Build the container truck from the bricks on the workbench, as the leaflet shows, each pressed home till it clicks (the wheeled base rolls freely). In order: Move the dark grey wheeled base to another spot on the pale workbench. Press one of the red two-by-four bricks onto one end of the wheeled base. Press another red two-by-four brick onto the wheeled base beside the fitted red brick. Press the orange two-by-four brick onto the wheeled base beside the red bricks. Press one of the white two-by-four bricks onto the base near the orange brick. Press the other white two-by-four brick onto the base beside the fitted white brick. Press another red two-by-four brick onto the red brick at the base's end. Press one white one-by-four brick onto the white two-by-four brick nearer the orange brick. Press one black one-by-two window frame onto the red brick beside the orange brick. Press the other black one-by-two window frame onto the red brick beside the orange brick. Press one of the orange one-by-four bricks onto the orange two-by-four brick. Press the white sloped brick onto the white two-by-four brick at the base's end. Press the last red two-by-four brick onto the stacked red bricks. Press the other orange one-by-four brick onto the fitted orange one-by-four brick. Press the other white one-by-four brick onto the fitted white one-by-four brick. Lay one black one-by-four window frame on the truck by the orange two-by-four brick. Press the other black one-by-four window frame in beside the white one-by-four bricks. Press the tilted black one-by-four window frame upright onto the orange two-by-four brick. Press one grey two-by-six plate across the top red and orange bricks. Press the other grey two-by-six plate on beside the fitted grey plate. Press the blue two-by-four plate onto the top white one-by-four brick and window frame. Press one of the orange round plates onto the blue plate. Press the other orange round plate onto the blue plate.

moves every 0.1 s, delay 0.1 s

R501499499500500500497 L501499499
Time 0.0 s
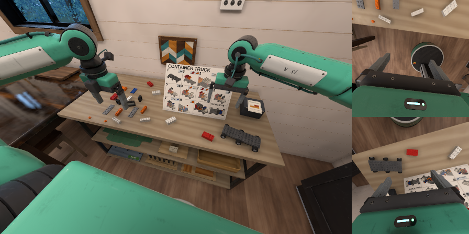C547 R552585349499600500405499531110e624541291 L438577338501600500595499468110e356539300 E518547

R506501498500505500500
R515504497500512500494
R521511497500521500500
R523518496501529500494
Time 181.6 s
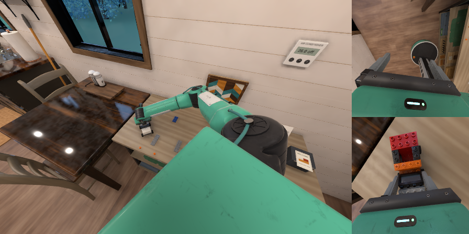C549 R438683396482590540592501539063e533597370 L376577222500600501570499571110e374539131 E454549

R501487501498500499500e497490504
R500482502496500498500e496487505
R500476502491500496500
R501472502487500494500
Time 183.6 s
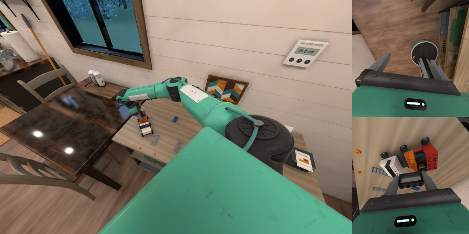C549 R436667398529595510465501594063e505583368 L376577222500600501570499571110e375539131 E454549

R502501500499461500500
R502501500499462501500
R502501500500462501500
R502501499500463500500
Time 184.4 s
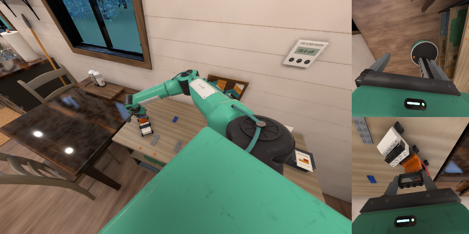C549 R436668398501595531400500502063e522578374 L376577222500600501570499571110e375539131 E454549

R502503500500474500500
R502502500500480500500
R501501500500487500500
R501499500500492500500
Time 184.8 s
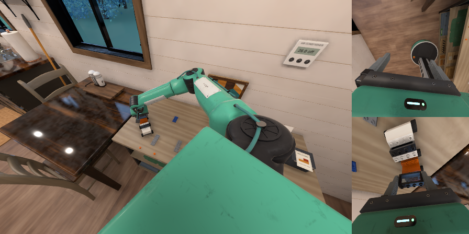C549 R437669398490595530405500469063e526577375 L376577222500600501570499571110e374539131 E454549

hold
hold
hold
R501502497499499501500
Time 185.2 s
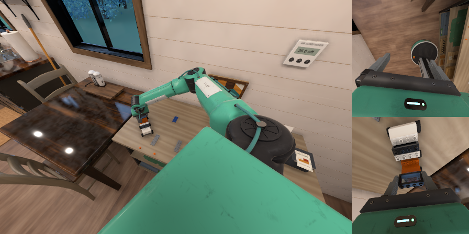C549 R437669398488595529407500462063e527577375 L376577222500600501570499571110e374539131 E454549

R502504496499498501500
R502508497
R501511498
R501515499
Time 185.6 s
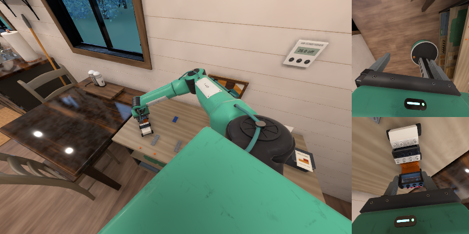C549 R437672397487595528408499460063e527578375 L376577222500600501570499571110e374539131 E454549

R501518500
R501516500
R501512500
R501507500
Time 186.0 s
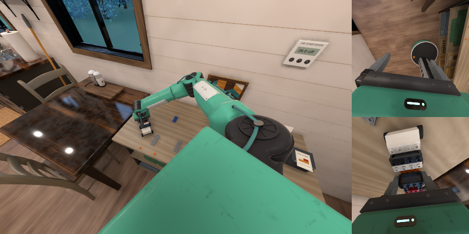C549 R437679397487595528408499461063e525582374 L376577222500600501570499571110e375539131 E454549

R501503500
hold
hold
R501499499
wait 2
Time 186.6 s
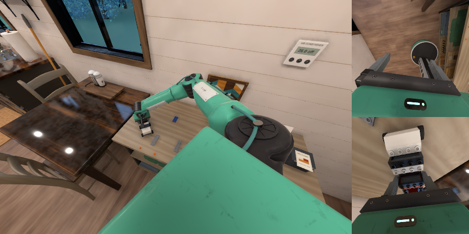C549 R437681397487595528408499461063e525583373 L376577222500600501570499571110e375539131 E454549

R501500501
R500500502501501501500
R500500501
R501501500
R501502499
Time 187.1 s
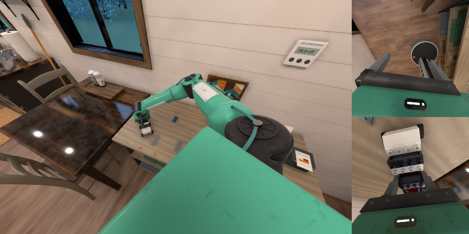C549 R436681398486595529408499461063e524583373 L376577222500600501570499571110e375539131 E454549

R501503499
hold
hold
hold
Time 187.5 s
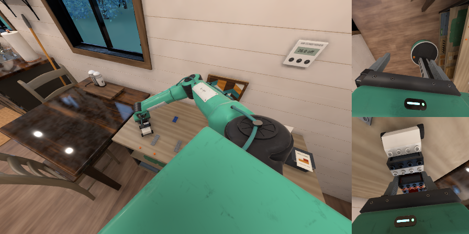C549 R436682398486595529408499461063e524584373 L376577222500600501570499571110e374539131 E454549

R501505500499500500500
R501509500
R501511499
R501512498498499499500
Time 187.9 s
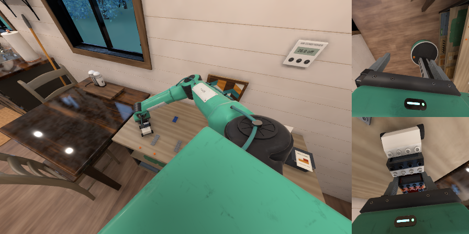C549 R436683399486595529408499462063e523585373 L376577222500600501570499571110e374539131 E454549

hold
hold
R502512498
hold
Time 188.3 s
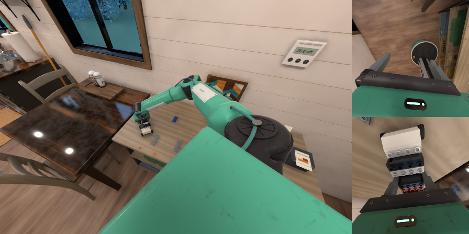C549 R436683399487595529408499461063e522585374 L375577223500600501570499571110e374539132 E454549

hold
hold
R502505498499500500500
R501500499499500500510
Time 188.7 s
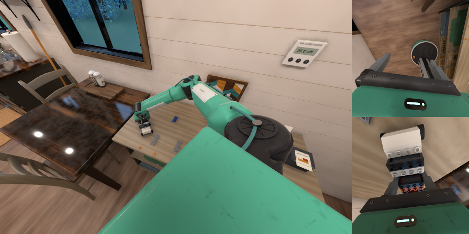C549 R436683399487595529408499461063e522585374 L375577223500600501570499571110e374539132 E454549

R501499501
R501498500
hold
R501495498
